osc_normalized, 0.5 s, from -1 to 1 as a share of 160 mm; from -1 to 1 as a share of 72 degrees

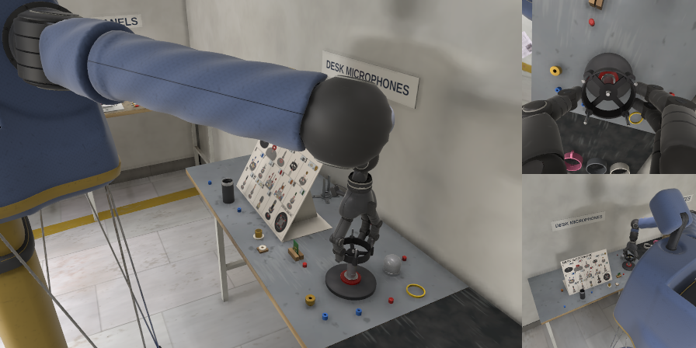R 639 -501 125, 0 0 -100, 100 8 0, 82, tips 0 -55 177, 15 50 178, -15 50 178. Base. Camera -54 -1106 797, 49 74 -45, 82 -57 -3

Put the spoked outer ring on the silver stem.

[0.000, 0.001, -0.058, 0.000, 0.000, 0.000, 0.11, 0.000, 0.000, 0.000, 0.000, 0.000, 0.000, 0.000, 0.000, 0.000, 0.000, 0.000, 0.000]
